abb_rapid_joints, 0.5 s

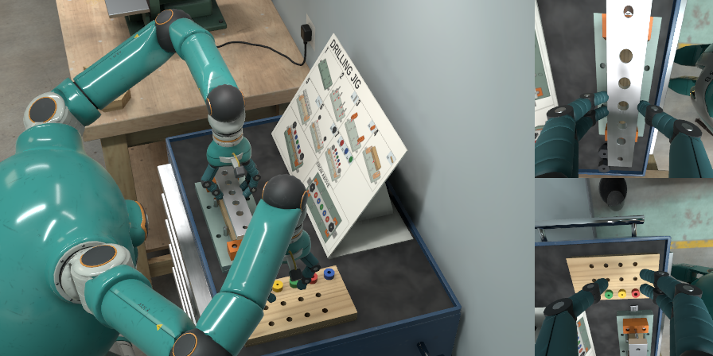R joints 112 101 -64 119 -63 103 53, 372 -334 131, 1 0 -100, -100 9 0, 43, tips 0 -31 146, 12 30 147, -12 30 147. L joints 131 41 -75 104 -65 90 -93, 374 -29 100, 0 0 -100, -100 9 0, 37, tips 0 27 145, 12 -28 146, -12 -28 147. Torso joints 430. Base. Camera 9 -1226 1313, 25 68 -69, 93 -36 -2
T_ROB_R: MoveAbsJ [112.2,101.4,-63.6,118.5,-62.8,103.3,52.7], vmax, fine, tool0;
T_ROB_R: g_MoveTo 43.3;
T_ROB_R: Set_thumb [0.0,-30.5,145.7];
T_ROB_R: Set_index [11.5,29.7,147.0];
T_ROB_R: Set_middle [-11.5,30.0,147.1];
T_ROB_L: MoveAbsJ [130.6,40.6,-75.5,103.8,-65.2,90.2,-92.7], vmax, fine, tool0;
T_ROB_L: g_MoveTo 37.5;
T_ROB_L: Set_thumb [0.0,26.7,144.8];
T_ROB_L: Set_index [11.5,-27.9,146.5];
T_ROB_L: Set_middle [-11.5,-27.9,146.5];
Set_torso [429.6];
Set_base [0.0,0.0,0.0];

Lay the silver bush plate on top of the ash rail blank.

T_ROB_R: Set_thumb [0.0,-30.5,146.0];
T_ROB_R: Set_index [11.5,29.7,147.1];
T_ROB_R: Set_middle [-11.5,30.0,147.2];
T_ROB_L: MoveAbsJ [130.4,40.5,-75.5,104.1,-65.4,89.9,-92.5], vmax, fine, tool0;
T_ROB_L: g_MoveTo 22.6;
T_ROB_L: Set_thumb [0.0,-3.4,132.0];
T_ROB_L: Set_index [11.5,-3.1,138.0];
T_ROB_L: Set_middle [-11.5,-2.6,138.1];
Set_base [0.0,0.2,0.0];
